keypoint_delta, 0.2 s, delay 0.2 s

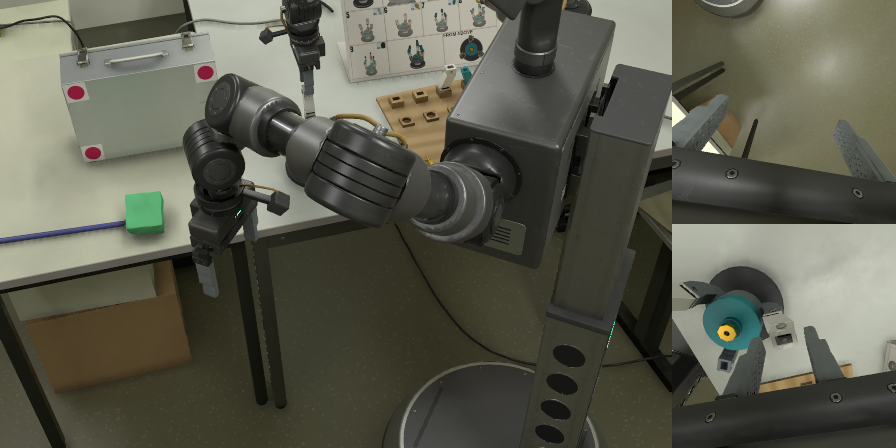R -109 1302 1738, 0 100 0, -24 0 97, 42. L -187 1011 921, 0 100 0, -42 0 -91, 110. Base. Camera 1494, -2 71 70, 100 3 0

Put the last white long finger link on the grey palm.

R544470523488499499511499502 L500500500 B500500500
